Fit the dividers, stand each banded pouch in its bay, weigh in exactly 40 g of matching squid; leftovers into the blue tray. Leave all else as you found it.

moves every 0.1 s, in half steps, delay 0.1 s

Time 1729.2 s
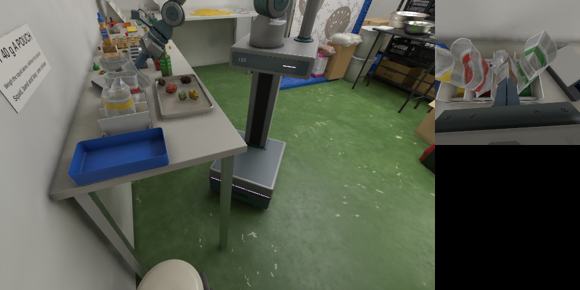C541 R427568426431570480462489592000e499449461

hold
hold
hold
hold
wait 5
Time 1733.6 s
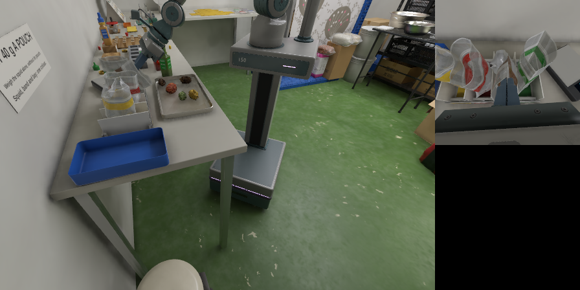C541 R427568426431570480462489592000e499449461

hold
hold
hold
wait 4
R497500499501498497500
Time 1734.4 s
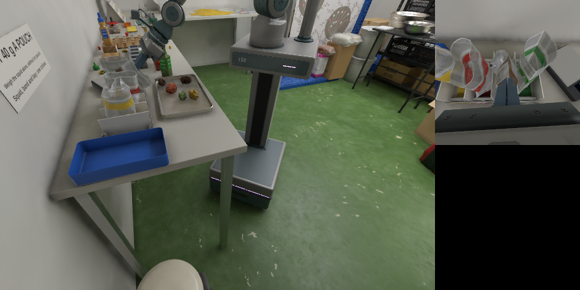C541 R427568426431570480462489592000e499449461

R493504499503498492500
R488504499504496485500
R488504499504496479500
R487500499504494474500
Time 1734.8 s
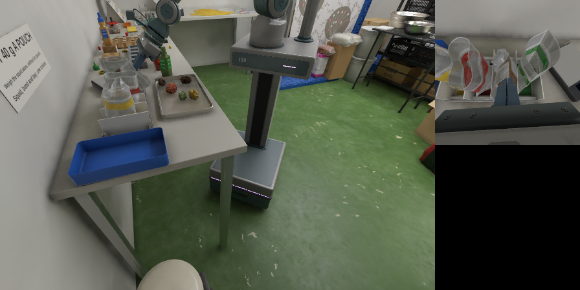C541 R426569425437575480459490591000e499449461

R488494497505492472500
R491488493503490472500
R495482493502490475500
R498482496502492480500
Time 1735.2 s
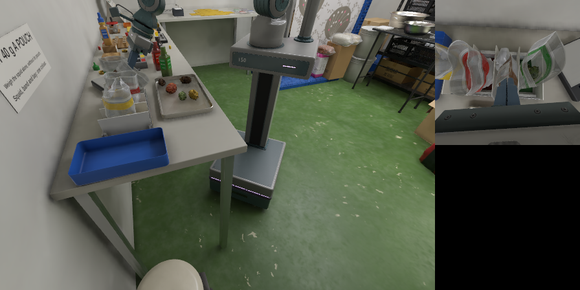C541 R423568425451585479454495588000e501448459

R501484497501494487500
R501492497500496491500
hold
hold
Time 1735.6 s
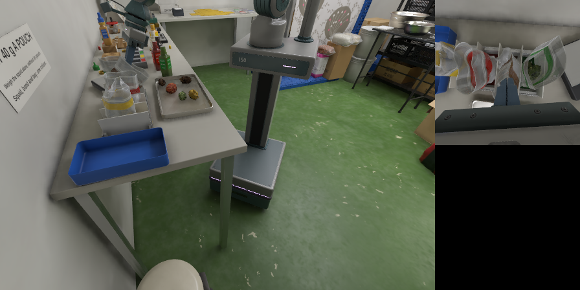C541 R423565424462590478449500586000e502448458

hold
hold
hold
hold
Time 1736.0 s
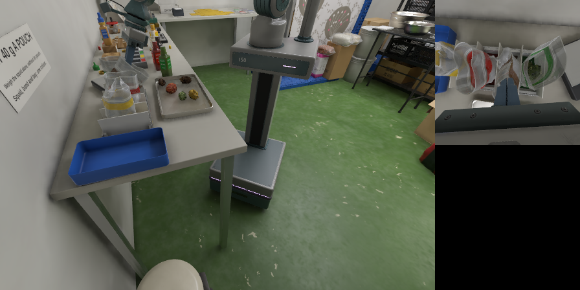C541 R423565424463590478449500586000e502448457

R493500499506500489500
R486498497514500477500
R482498495519500470500
R483498496521500469500
